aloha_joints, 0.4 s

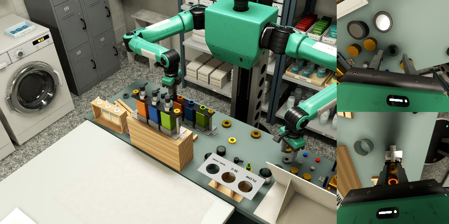R joints 82 30 -77 107 -94 100 157, 533 -79 133, 1 0 -100, -99 -17 -1, 23. L joints 107 81 -118 104 -90 78 -7, 498 521 48, 1 0 -100, -50 -87 0, 52. Torso joints 618. Base. Camera 1535 810 1162, -56 -52 -65, -64 77 -7
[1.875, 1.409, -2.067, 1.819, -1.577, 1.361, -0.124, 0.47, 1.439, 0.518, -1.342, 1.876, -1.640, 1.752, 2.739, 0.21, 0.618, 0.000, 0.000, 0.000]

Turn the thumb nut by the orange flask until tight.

[1.874, 1.408, -2.067, 1.818, -1.576, 1.361, -0.124, 0.47, 1.439, 0.517, -1.342, 1.872, -1.638, 1.754, 2.751, 0.30, 0.618, 0.000, 0.000, 0.000]
